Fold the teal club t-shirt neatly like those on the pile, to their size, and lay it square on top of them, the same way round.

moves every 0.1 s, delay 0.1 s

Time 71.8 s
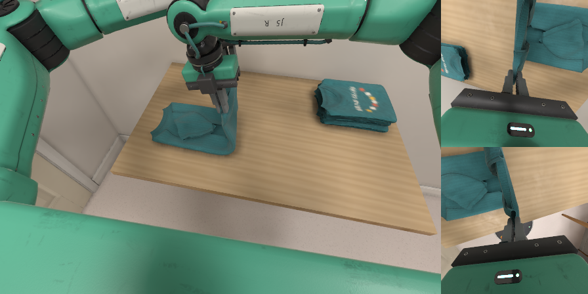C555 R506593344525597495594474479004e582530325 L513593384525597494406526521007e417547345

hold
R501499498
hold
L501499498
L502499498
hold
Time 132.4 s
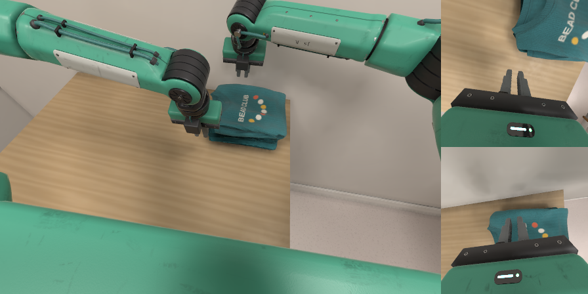C555 R525602391506594535599500484013e601546323 L489609339504598520599500484013e396535335

R539487466495500501500 L471483496
R540487465495500501500 L471482496499500501500e470495479
R540486465495500501500 L470482495e471495477
R540486465495500501500 L470483495e471496475
R539487465494500500500 L471484496
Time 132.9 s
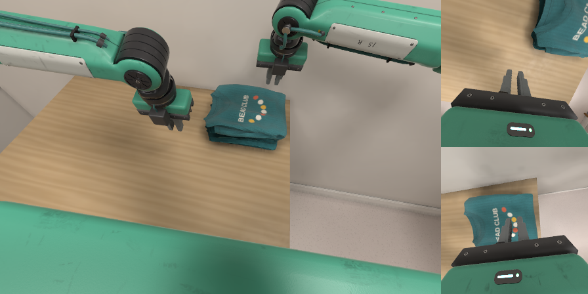C555 R546595373504596527599501484013e624543311 L472600338504598519599499484013e379533322

R536488468494500500500 L473484496499500501500
R534489470495500500500 L474485497
R531490473496501500500 L477486497
R527491476496501500500 L481488497
R522492480497500501500 L484490497
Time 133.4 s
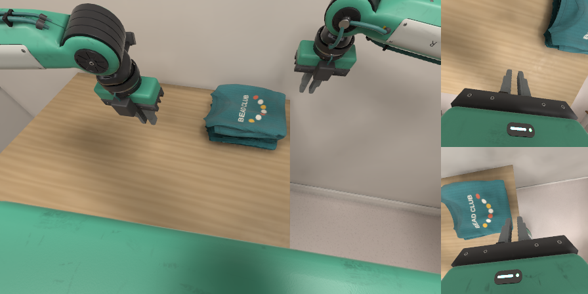C555 R563590359503598519599500483013e640541297 L459593336503598518599500484013e366535310

R517494485498500501500 L488493497
R510497491 L493496498499500500500
hold
L500499500
hold
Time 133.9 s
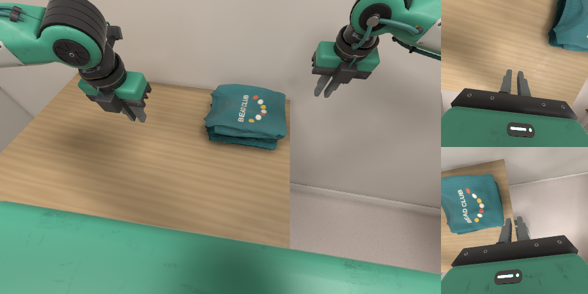C555 R568588355502598518599501483013e644542293 L456591336503599517599499484013e364536306

R500499499
hold
R501498495499500500540 L500498499500500501540
R503496489498500500540 L499495499499500501540
R505494482498500500540 L498492499498500500540
R506493476497500500540 L497490499497500500540
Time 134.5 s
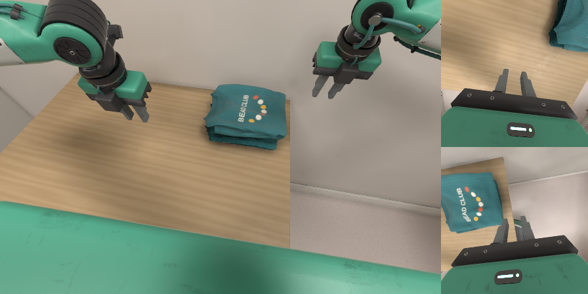C555 R569587352502599516599500483049e645541291 L456590336503599516599500484049e364535306

R507493473497500500540 L496488499497500501540
R507493473497500501533e510496485 L496488500496500501533
R507493475496500501500 L497490499496500500500
R505493479 L498492499497500500500
R503496486498500500500 L498494500
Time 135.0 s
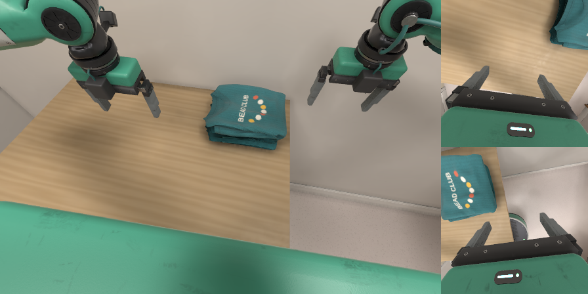C555 R572584339502599510599500483110e650540283 L454584336502600509599499484110e363534306

R501498494
L500499499
hold
hold
L500499499
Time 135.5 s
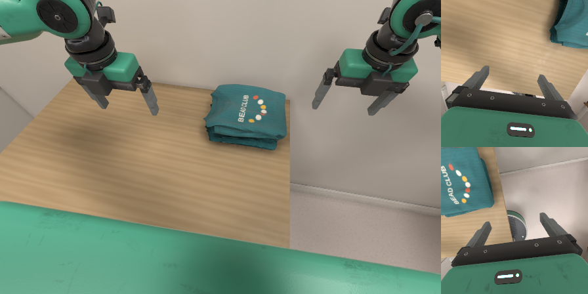C555 R573583336501600509599500483110e650540283 L454583336502600509599499484110e363534305

hold
hold
hold
hold
hold
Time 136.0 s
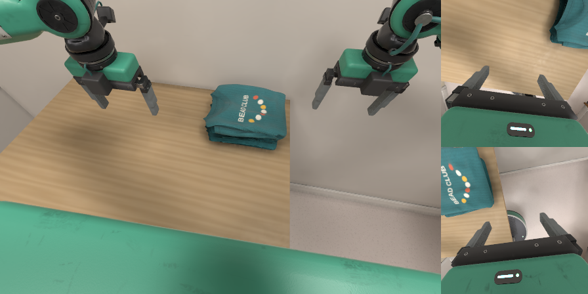C555 R573583336502600509599500483110e650540283 L454583336502600509599499484110e363534305

hold
hold
hold
hold
hold
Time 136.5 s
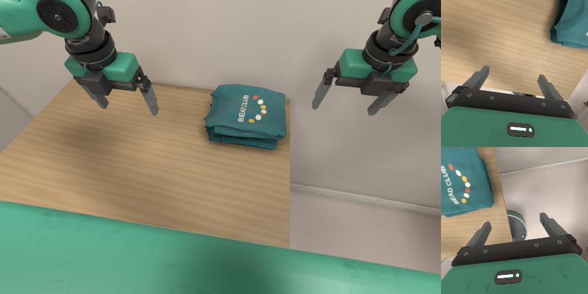C555 R573583336502600509599500483110e650540283 L454583336502600509599499484110e363534305

done
